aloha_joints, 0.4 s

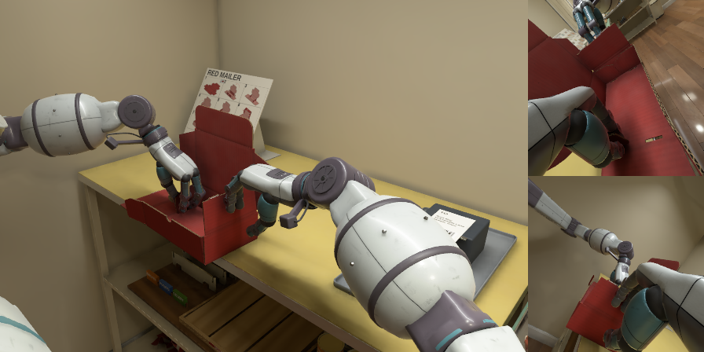R joints 111 46 -70 111 119 -41 -38, 667 55 957, 2 53 -85, 5 85 53, 42, tips 22 26 153, 30 89 155, 6 89 155. L joints 112 70 -70 106 107 -65 -46, 705 318 877, 12 3 -99, -26 97 0, 0, tips 21 -45 153, 30 -62 154, 5 -67 154. Torso joints 274. Base. Camera 141 -510 1377, 66 64 -40, 70 -72 0
[1.961, 1.228, -1.230, 1.857, 1.869, -1.139, -0.794, 0.00, 0.021, -0.045, 0.153, 0.030, -0.062, 0.154, 0.005, -0.067, 0.154, 1.939, 0.794, -1.223, 1.937, 2.079, -0.716, -0.658, 0.36, 0.022, 0.026, 0.153, 0.030, 0.089, 0.155, 0.006, 0.089, 0.155, 0.274, 0.000, 0.000, 0.000]

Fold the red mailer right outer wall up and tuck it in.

[1.962, 1.227, -1.229, 1.857, 1.868, -1.141, -0.793, 0.00, 0.023, -0.057, 0.149, 0.029, -0.056, 0.152, 0.006, -0.064, 0.153, 1.955, 0.730, -1.261, 1.925, 2.024, -0.663, -0.611, 0.36, 0.022, 0.026, 0.153, 0.030, 0.089, 0.155, 0.006, 0.089, 0.155, 0.273, 0.000, 0.000, 0.000]
